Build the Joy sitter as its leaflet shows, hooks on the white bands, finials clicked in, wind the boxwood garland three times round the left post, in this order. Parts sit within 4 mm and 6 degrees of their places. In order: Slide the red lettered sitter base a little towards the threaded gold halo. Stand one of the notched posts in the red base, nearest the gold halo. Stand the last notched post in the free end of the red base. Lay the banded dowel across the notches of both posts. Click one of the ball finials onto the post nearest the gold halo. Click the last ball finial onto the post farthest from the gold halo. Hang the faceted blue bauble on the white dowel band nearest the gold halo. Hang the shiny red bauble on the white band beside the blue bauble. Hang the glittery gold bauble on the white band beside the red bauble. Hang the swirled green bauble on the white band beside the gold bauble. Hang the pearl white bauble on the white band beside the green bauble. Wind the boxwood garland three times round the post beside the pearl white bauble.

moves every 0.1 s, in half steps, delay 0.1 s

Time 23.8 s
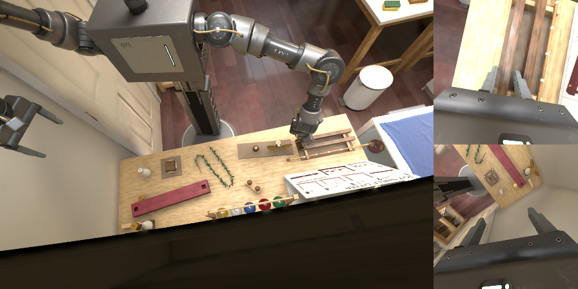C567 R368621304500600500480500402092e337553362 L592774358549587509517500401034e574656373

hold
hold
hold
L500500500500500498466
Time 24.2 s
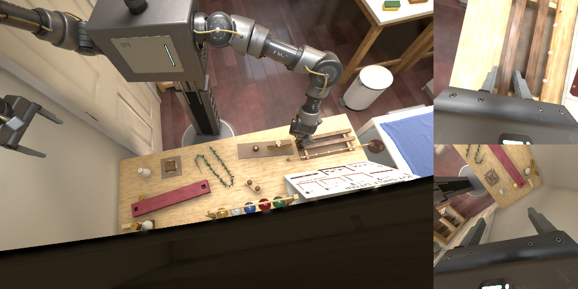C567 R368621304500600500480500402092e337553362 L592776358549587508517500401034e573657373

hold
L498500500500500500500
hold
hold
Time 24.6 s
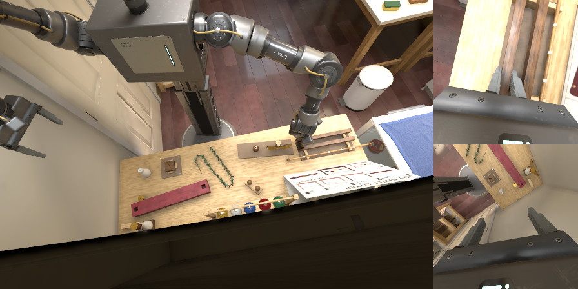C567 R368621304500600500480500402092e337553362 L592776358549587509517500401019e573657373

hold
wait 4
L500484500
L500458500
L494430496496500506500
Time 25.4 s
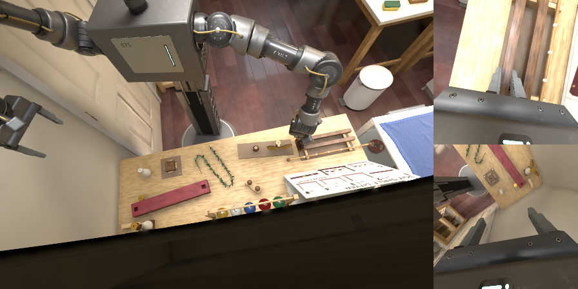C567 R368621304500600500480500402092e338553362 L591775358549587508517500401018e574657373

L480414486490500516500
L465410473485500526500
L447414459483500530500
L433420448481500532500
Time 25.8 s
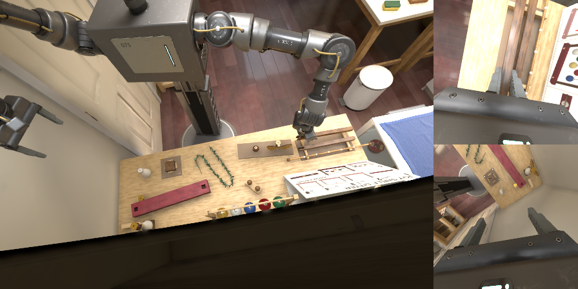C567 R368621304500600500480500402092e338553362 L588759355541591503517496402018e579643382

L421426444481500532500
L415432444481500532500
L411438444483500530500
L407442444483502530500
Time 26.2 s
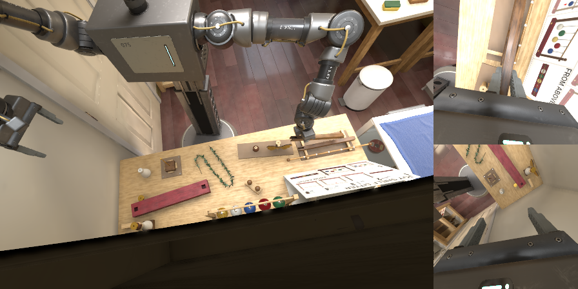C567 R368621304500600500480500402092e338553362 L573744344520598491519487403018e581633391

L405444444483502530500
L403446446483502530500
L401450446485502530500
L401452448487502530500
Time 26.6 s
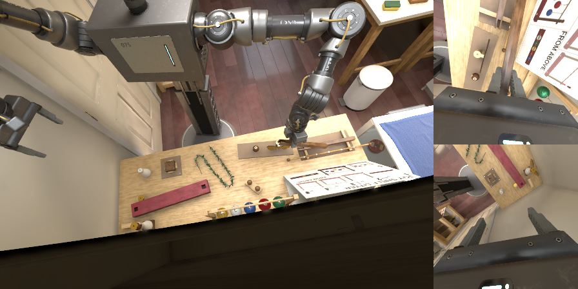C567 R368621304500600500480500402092e338553362 L554732333500598480521480404018e581631392

L397452448487502528500
L397456450487504528500
L397458452487504526500
L395458453489504526500
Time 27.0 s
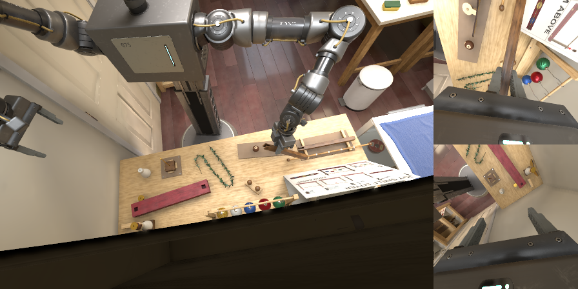C567 R368621304500600500480500402092e338553362 L534723323481594471524476406018e581633388

L395460453491502524500
L395462455491504524500e489518448
L395464455491504524500e485514444
L395464457493504522500
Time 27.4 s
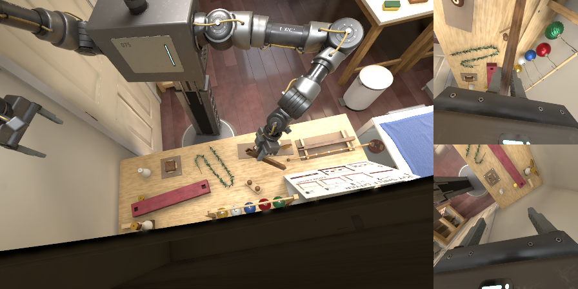C567 R368621304500600500480500402092e338553362 L513715314464587466526474407018e579636379

L391466459495504522500
L391468459495502522500
L391470459496502520500
L391470461498504520500
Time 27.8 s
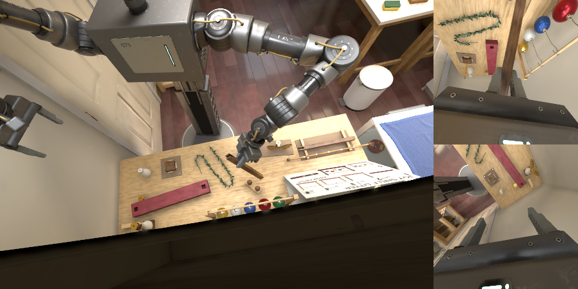C567 R368621304500600500480500402092e338553362 L491708305451579464528475407018e574640366

L393470461498504520500
L393474463500504518500
L391476463500502518500e446518423
L389476463502502516500
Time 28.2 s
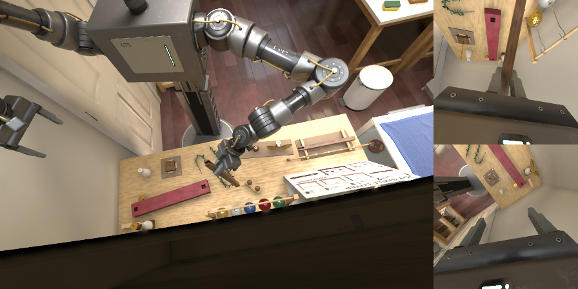C567 R368621304500600500480500402092e338553362 L469703298440572465528478407018e566645351

L391478465502502516500
L391480467504502516500
L389482467504502516500
L389484469504502516500
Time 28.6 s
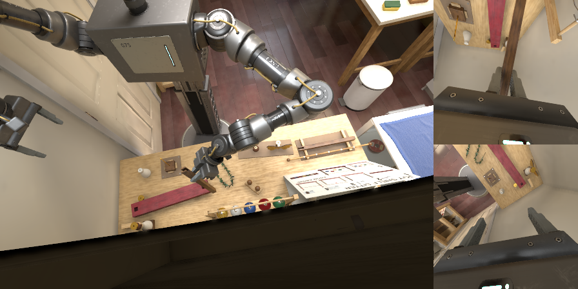C567 R368621304500600500480500402092e338553363 L444698290430564467529484406018e549651332

L389486469504502514500
L389488469506502514500e415516446
L389488469506502514500e413514450
L389492471506500514500e411516456
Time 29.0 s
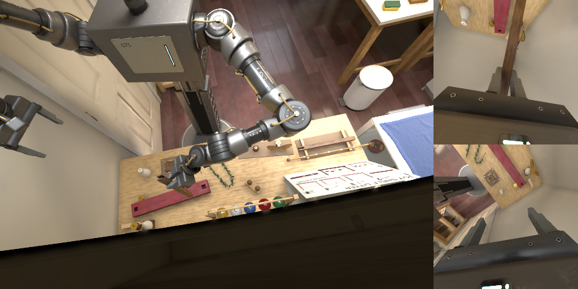C567 R368621304500600500480500402092e338553362 L424695284424558470529489405018e536654324

L389496471506500514500
L391498471506500512500
L391500473506500510500
L391504473504500508500
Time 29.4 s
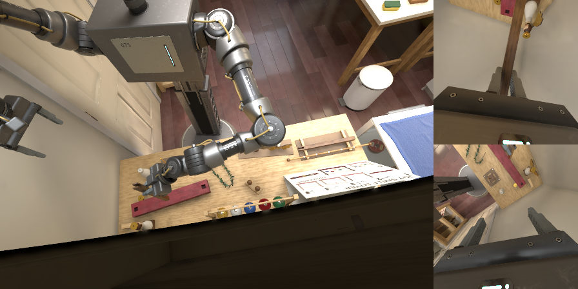C567 R368621304500600500480500402092e338553362 L401694278419552474529497404018e517658316

L389510473
L391518473e390506485
L393526475500498500500e388502491
L397534476
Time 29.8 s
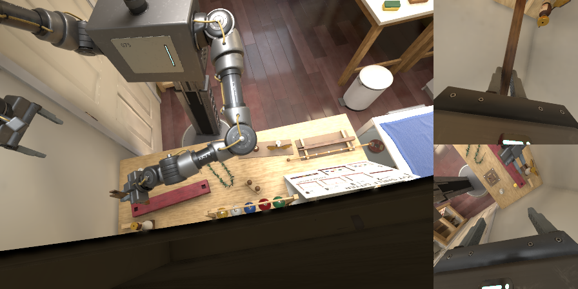C567 R368621304500600500480500402092e338553362 L379696273417550475529500404018e496661312

L403546478
L416562482
L436578486
L462578491
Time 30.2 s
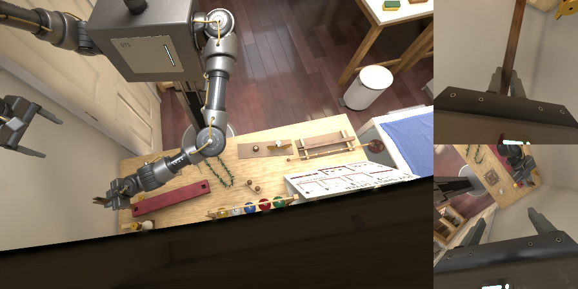C567 R368621304500600500480500402092e338553362 L358705269417550475529500404018e473663313

L486566496
L500546498
L504522500
hold
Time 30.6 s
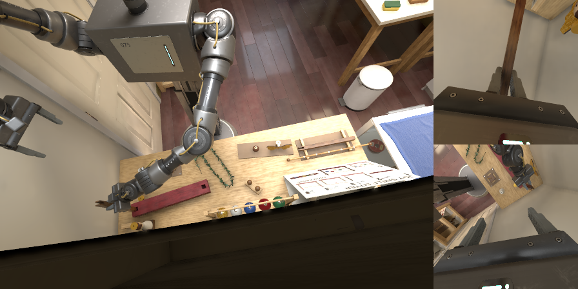C567 R368621304500600500480500402092e337553362 L353718267417550474530500404018e463669318

L502500500
hold
hold
L500500500
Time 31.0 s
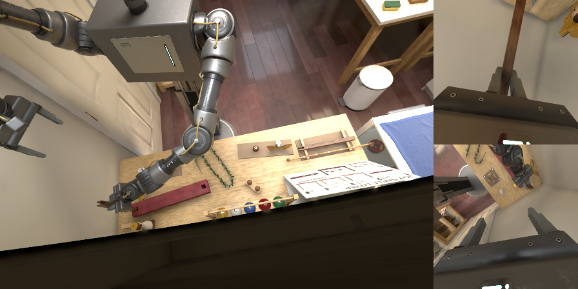C567 R368621304500600500480500402092e337553362 L353719268417550474530500404018e463669318

L500502500
L500506500
L500508500
L500510502
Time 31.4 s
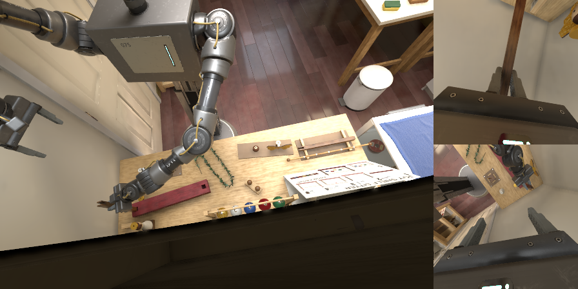C567 R368621304500600500480500402092e337553362 L353720267417550474530500404018e462670318

L500510502
L502510500
L500510500
L500512498
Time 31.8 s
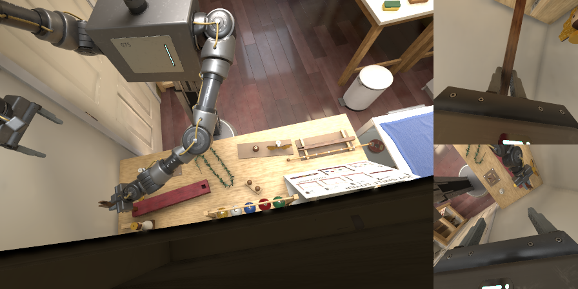C567 R368621304500600500480500402092e337553362 L353722268417550475529500404018e462671319

L500510498
L500510500
L500510500
L500510500
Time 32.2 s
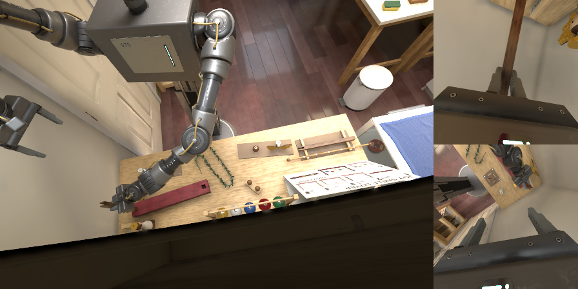C567 R368621304500600500480500402092e337553362 L353724268417550474530500404018e461672320

L500510500
L500512500
L500510500
L500510500
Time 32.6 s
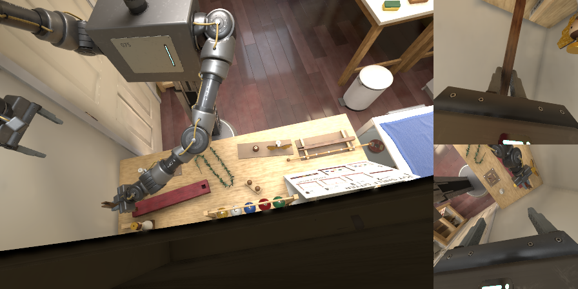C567 R368621304500600500480500402092e337553362 L353727268417550474530500404018e460673321

L500510500
hold
hold
hold
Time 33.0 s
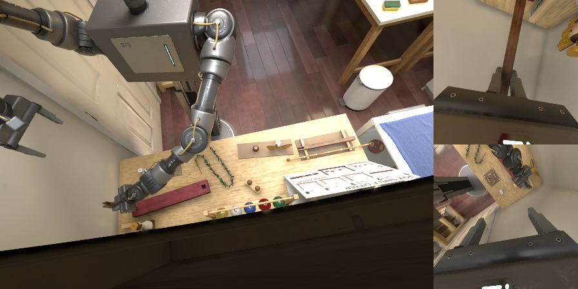C567 R368621304500600500480500402092e337553362 L353728268417550474530500404018e459673321

hold
L500504500500502500515
hold
L500502500500500500500
hold
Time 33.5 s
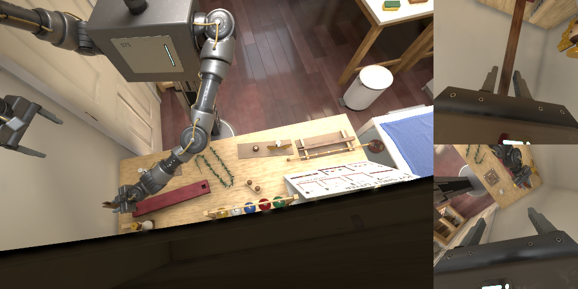C567 R368621304500600500480500402092e337553362 L353728268417550475529500404033e459673321

hold
hold
hold
hold
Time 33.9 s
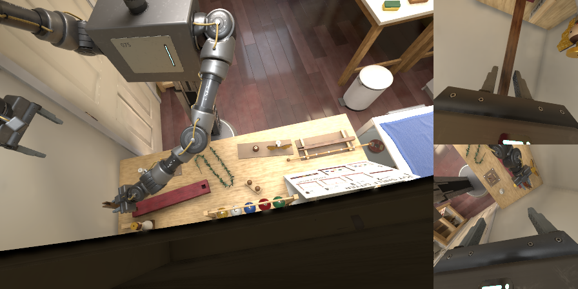C567 R368621304500600500480500402092e337553362 L353728268417550475529500404033e459673321

L510494502
L528482509e550496483
L542474513
L544474513
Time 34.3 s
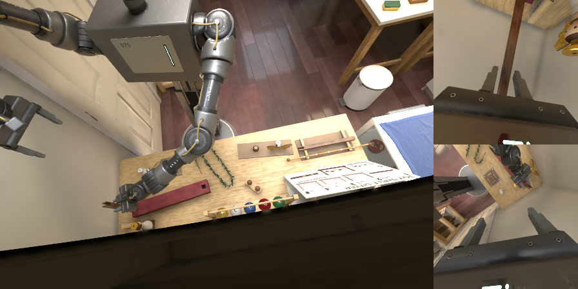C567 R367621304500600500480500402092e337553362 L357726269417550474529500404033e463673320

L534480511
hold
hold
hold
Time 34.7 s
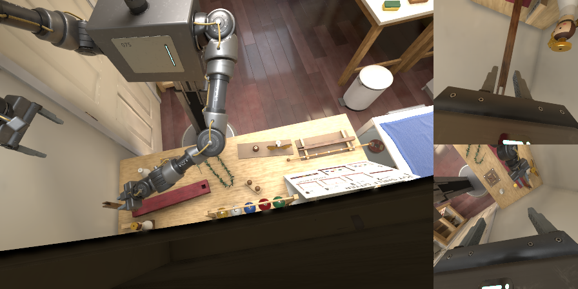C567 R368621304500600500480500402092e337553362 L362723270417550475529500404033e473673317

hold
hold
hold
hold
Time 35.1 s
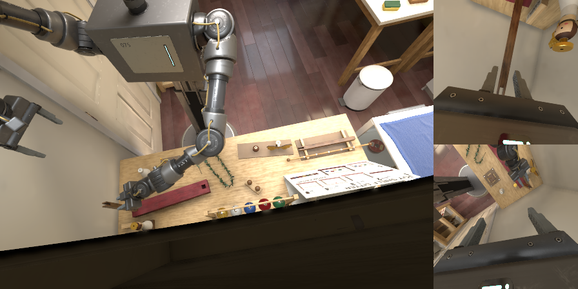C567 R368621304500600500480500402092e337553362 L362723270417550475529500404033e473673317

L528500509494508492500
L556502519488516482500
L579506526485522478500
L587510530485524476500e571462480
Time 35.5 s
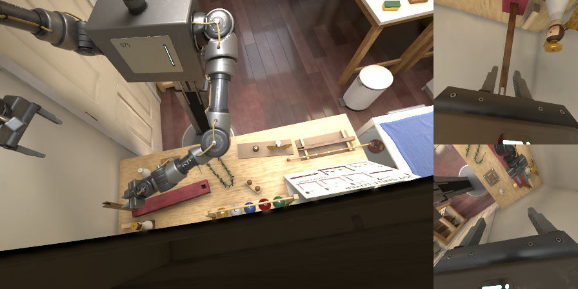C567 R367621304500600500480500402092e337553362 L369723273419555477522493403033e478671316

L595514530485528474500
L593512530485530476500
L589516532485530476500
L587516532485530476500
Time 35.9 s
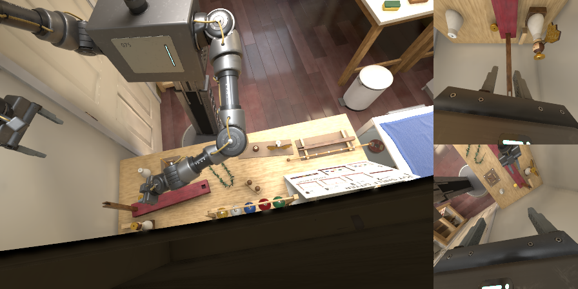C567 R368621304500600500480500402092e338553362 L388726278426566485502480402033e493664313

L587514532485532478500
L591516532487534478500
L589516532486534480500e550460499
L589514530486532480500
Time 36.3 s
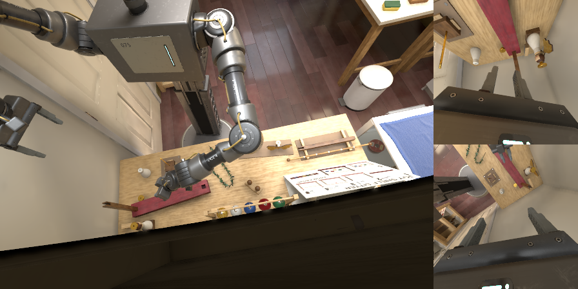C567 R368621304500600500480500402092e337553362 L405729285435576493477471407033e504657312

L589514530488534480500
L589516530488534482500
L587514530488536484500
L589516532490536482500
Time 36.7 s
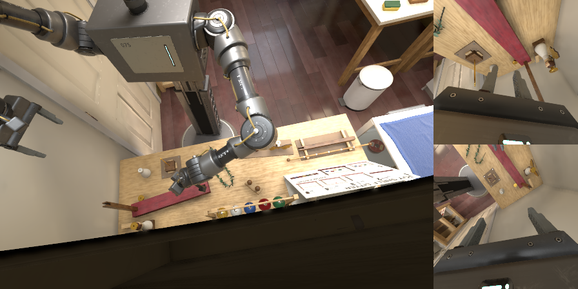C567 R368621304500600500480500402092e338553362 L423732291444583500452467419033e514650313

L587514530490536482500e534466507
L587514530490536484500e536468509
L587512530490536486500e538470511
L589514530490536486500
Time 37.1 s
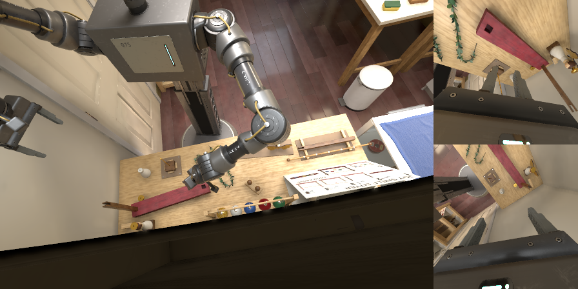C567 R368621304500600500480500402092e337553362 L441735297455589506430469436033e522644314

L589514530492538486500
L589514530492538486500
L587512530492538486500
L589512530492538486500
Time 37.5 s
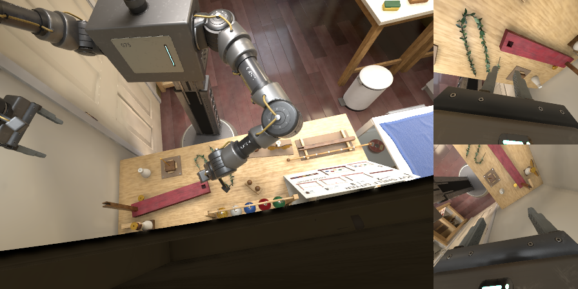C567 R368621304500600500480500402092e338553362 L460738303466593511413473459033e530640317

L589512530494538486500e528478515
L589514530494538486500e528482515
L591514530494538488500e537494523
L591514532496538488500e545504531
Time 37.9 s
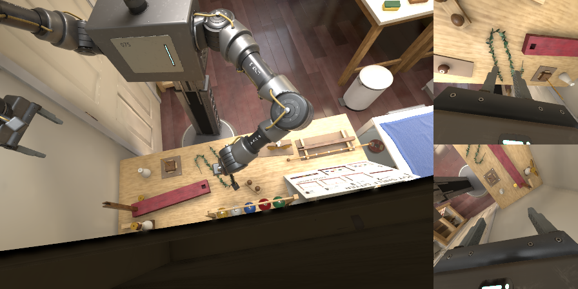C567 R368622304500600500480500402092e337553362 L478741309478597513403480485033e536636321

L593510528496538488500
L593514530496538488500e539510531
L591512530496538488500e543510535
L593512532496538488500e543516539
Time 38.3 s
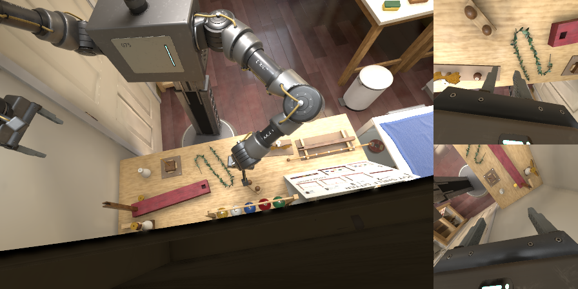C567 R368621304500600500480500402092e338553363 L497743315490598515401488512033e545637327

L593512532498540488500e541512539
L595512530498538488500
L597514532500538488500e539508541
L597512532500538486500e539508543
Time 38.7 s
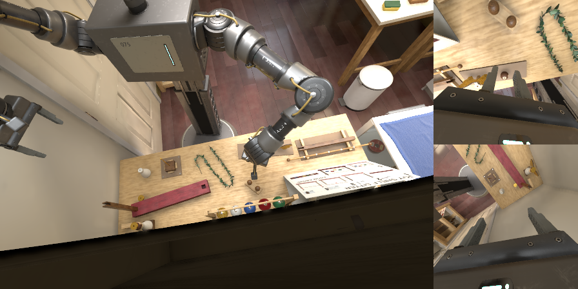C567 R368621304500600500480500402092e337552362 L516746321502599514408496538033e554639335

L597512532500538486500
L597512532502538488500
L599512532504538488500e537508551
L599514534504538486500
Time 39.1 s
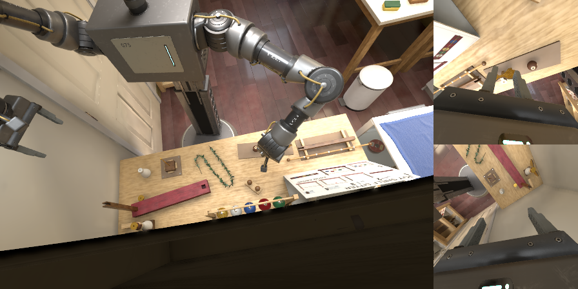C567 R368621304500600500480500402092e338553362 L536748327514598513421503561033e562640344

L603514534504538486500
L603514534504538486500e531510555
L605514535506538484500e529512555
L605516537508538484500e523506547
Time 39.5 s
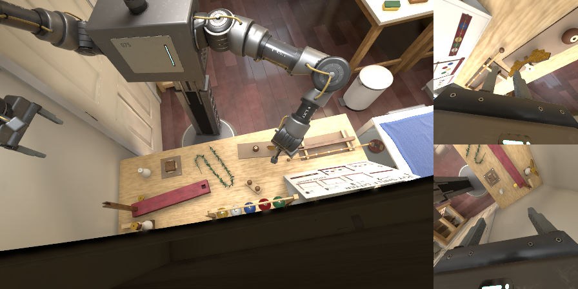C567 R368621304500600500480500402092e337553362 L557752334527596511441507580033e569642355

L605518537510538484500e521506547
L605518535510536484500e521508549
L605524537512534484500
L599530534514534486500
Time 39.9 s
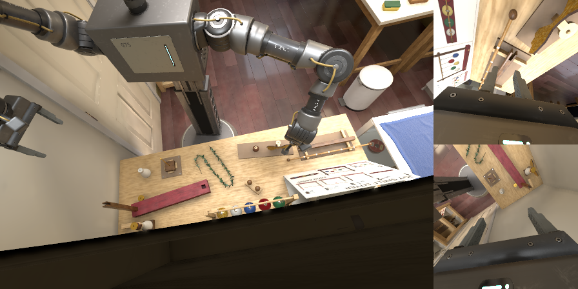C567 R368621304500600500480500402092e337553362 L578755341540591509464506593033e573643365

L581536530514530486500
L556538517510524488500
L528526509506514494500
L508510502502506498500
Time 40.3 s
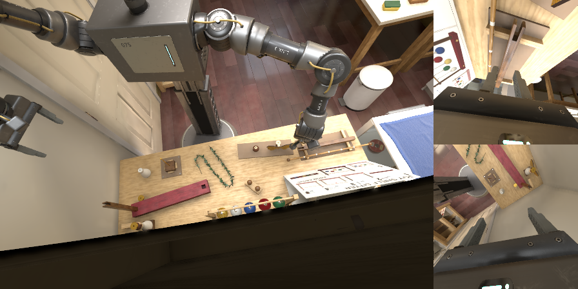C567 R368621304500600500480500402092e338553362 L593763346549587509482500598033e574647367

hold
hold
hold
hold
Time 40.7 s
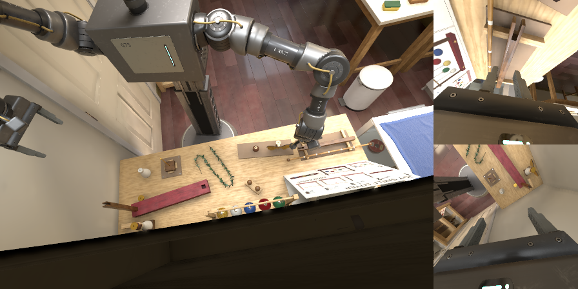C567 R368621304500600500480500402092e338553362 L594763347549587508484500599033e573647367

L500528498
L498556498
L496564500
L498554500
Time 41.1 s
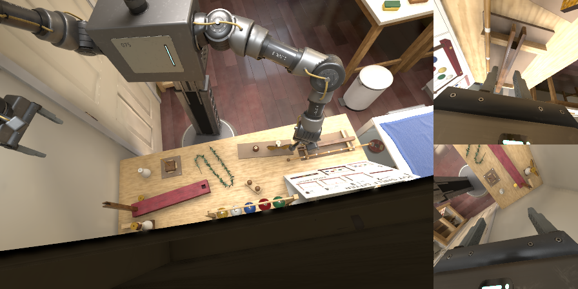C567 R368621304500600500480500402092e338553362 L593770346549587508483500599033e572651364

L500530500
hold
hold
hold
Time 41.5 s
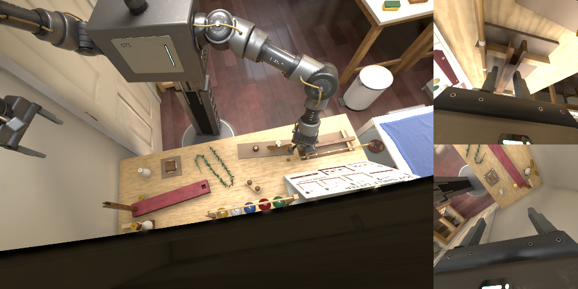C567 R368621304500600500480500402092e338553362 L593776346549587508483500599033e569656361

L500500500
L500500500500500500466
L500500500
hold
hold
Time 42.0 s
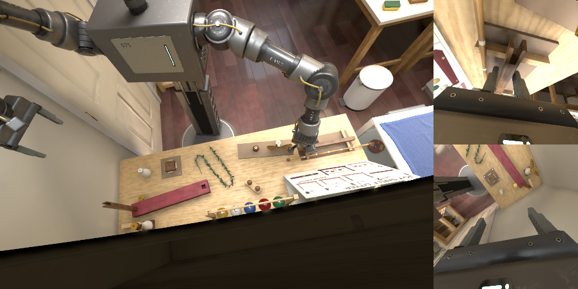C567 R368621304500600500480500402092e338553362 L593776346549587508484500599024e569656361

hold
hold
hold
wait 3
L500484500
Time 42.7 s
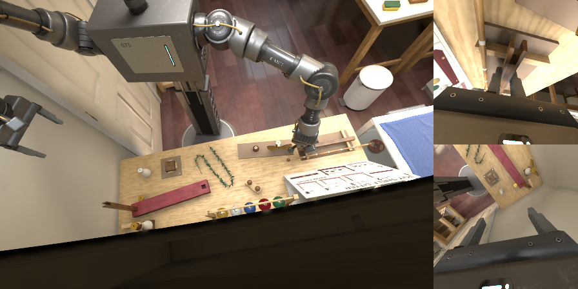C567 R368621304500600500480500402092e338553362 L593776346549587508483500599018e569656361

L500456500
L490430498500500504500
L470418493498502512500
L448416487496502518500
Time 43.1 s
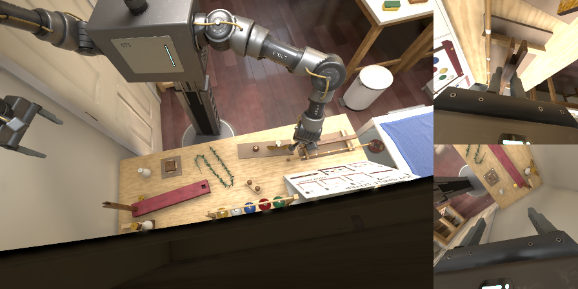C567 R368621304500600500480500402092e338553362 L592766346547588508484500599018e572650364

L426420480495502526500
L411430474495502530500
L403438470497504530500
L397444466497504530500
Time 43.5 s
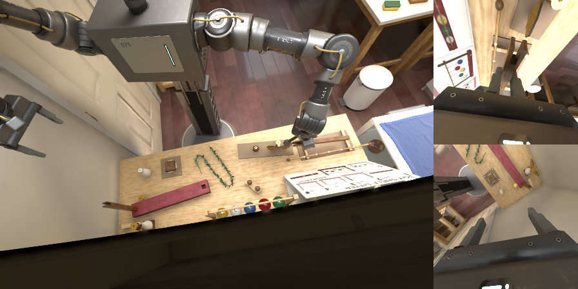C567 R368621304500600500480500402092e338553362 L577751342531595504486501599018e577640375

L395448465497502532500
L393452463497500532500
L391454463497500534500
L389456461495500534500
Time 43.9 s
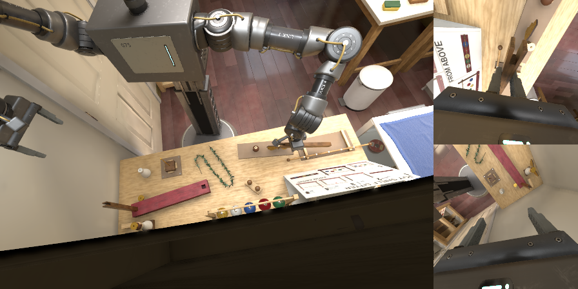C567 R368621304500600500480500402092e338553362 L556740335510599501487500599018e578637376

L389458459495498534500
L389462459495498532500
L389462457495498534500e491494470
L389464457495496534500e489492466
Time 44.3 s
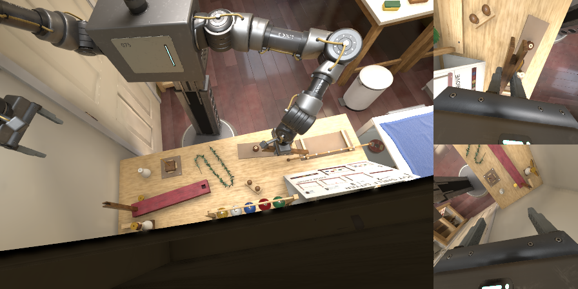C567 R368621304500600500480500402092e338553362 L534732327488599498486500599018e577636372

L389464455495496534500
L389466455493496534500
L391466455493494534500
L389468453493494536500
